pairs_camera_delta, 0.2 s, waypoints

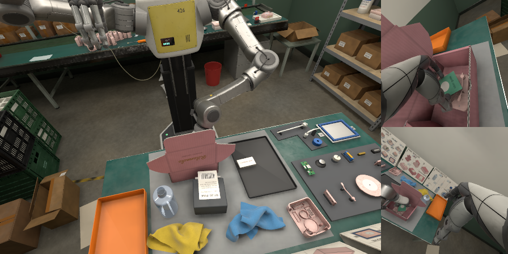R -244 -260 516, 9 68 72, 20 70 -69, 104, tips 9 -10 133, 25 112 135, 7 113 135, -11 113 131. L 2 138 803, 9 68 73, 70 -56 44, 31, tips 14 -18 125, 17 -82 125, 7 -48 70, -11 -46 62. Base. Camera 733, -9 -69 -72

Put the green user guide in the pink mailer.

R: position x=+0 y=+0 z=+0 rotation rx=+0.1 ry=-0.1 rz=+0.0 | L: position x=+0 y=+2 z=+3 rotation rx=-0.2 ry=+0.0 rz=+0.0 grip=-15 thumb thumb_x=+0 thumb_y=-4 thumb_z=-1 index index_x=+0 index_y=+4 index_z=-1 middle middle_x=+0 middle_y=+0 middle_z=+0 ring ring_x=+0 ring_y=+1 ring_z=+0 | base forward=+0 left=+0 turn_left=+0.0
